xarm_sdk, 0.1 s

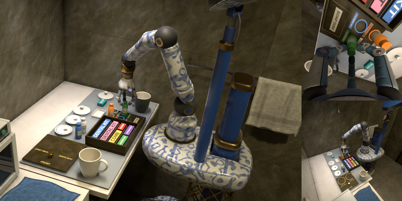R 396 -123 939, 0 0 -100, 100 0 0, 30, tips 0 -23 146, 20 12 146, -20 11 146. Base. Camera -69 1313 1798, 19 -85 -48, -95 -28 11
arm.set_servo_cartesian([395.7, -122.9, 938.5, -179.7, 0.2, 90.2])
arm.set_gripper_position(179)
arm.move_thumb(0.0, -23.2, 145.9)
arm.move_index(19.9, 11.7, 146.3)
arm.move_middle(-19.7, 11.3, 146.2)
base.move(0.0, 0.0, 0.0)

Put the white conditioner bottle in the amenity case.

arm.set_servo_cartesian([395.8, -122.9, 952.3, -179.7, 0.2, 90.2])
arm.set_gripper_position(199)
arm.move_thumb(0.0, -25.2, 145.9)
arm.move_index(21.8, 12.7, 146.3)
arm.move_middle(-21.7, 12.3, 146.2)
base.move(-0.1, 0.0, 0.0)
